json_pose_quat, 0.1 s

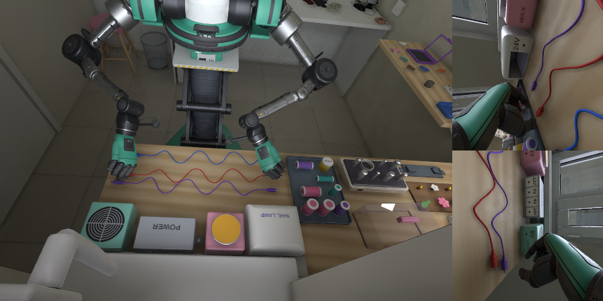R 566 -258 67, 36 -56 -75, 85 53 1, 11, tips 15 28 124, 15 65 125, 6 44 74, -10 40 66, -22 39 60. L 504 286 37, -4 67 -74, -100 -6 0, 12, tips 15 -27 124, 15 -66 125, 6 -43 74, -10 -40 66, -22 -39 60. Base. Camera 934 36 730, -59 7 -80, 0 100 9
{"right": {"position": [0.566, -0.258, 0.067], "rotation": [0.313, 0.455, 0.816, -0.170], "gripper": 0.011, "thumb": [0.015, 0.028, 0.124], "index": [0.015, 0.065, 0.125], "middle": [0.006, 0.044, 0.074], "ring": [-0.010, 0.040, 0.066], "little": [-0.022, 0.039, 0.060]}, "left": {"position": [0.504, 0.286, 0.037], "rotation": [0.245, -0.680, 0.639, 0.262], "gripper": 0.012, "thumb": [0.015, -0.027, 0.124], "index": [0.015, -0.066, 0.125], "middle": [0.006, -0.043, 0.074], "ring": [-0.010, -0.040, 0.066], "little": [-0.022, -0.039, 0.060]}, "base": [0.000, 0.000, 0.000]}

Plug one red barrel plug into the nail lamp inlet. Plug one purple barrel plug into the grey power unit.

{"right": {"position": [0.562, -0.261, 0.057], "rotation": [0.300, 0.520, 0.774, -0.200], "gripper": 0.012, "thumb": [0.015, 0.027, 0.125], "index": [0.015, 0.066, 0.125], "middle": [0.006, 0.044, 0.075], "little": [-0.021, 0.039, 0.060]}, "left": {"position": [0.504, 0.286, 0.036], "gripper": 0.013, "index": [0.015, -0.067, 0.125], "little": [-0.021, -0.039, 0.059]}}
